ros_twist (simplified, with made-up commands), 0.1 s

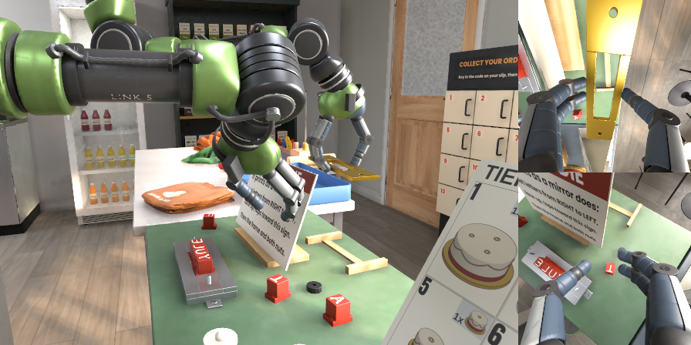R 432 -46 155, 36 45 -82, 77 -64 -1, 38, tips 0 -28 146, 12 27 146, -12 27 147. L 588 102 187, -1 0 -100, 99 10 -1, 46, tips 0 31 145, 12 -31 146, -12 -32 146. Base. Camera 344 -605 328, 12 97 -21, 99 -12 -2

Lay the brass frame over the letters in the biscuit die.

right_twist: {linear: {x: 0.097, y: -0.099, z: 0.065}, angular: {x: -0.01, y: 0.01, z: -0.63}}
right_gripper: {position: 0.038}
right_thumb: {thumb_x: 0.000, thumb_y: 0.000, thumb_z: 0.000}
right_index: {index_x: 0.000, index_y: 0.000, index_z: 0.000}
right_middle: {middle_x: 0.000, middle_y: 0.000, middle_z: 0.000}
left_twist: {linear: {x: -0.209, y: -0.019, z: 0.067}, angular: {x: 0.00, y: 0.00, z: 0.00}}
left_gripper: {position: 0.031}
left_thumb: {thumb_x: 0.000, thumb_y: 0.000, thumb_z: 0.000}
left_index: {index_x: 0.000, index_y: 0.000, index_z: 0.000}
left_middle: {middle_x: 0.000, middle_y: 0.000, middle_z: 0.000}
cmd_vel: {linear: {x: 0.000, y: 0.000}, angular: {z: 0.00}}
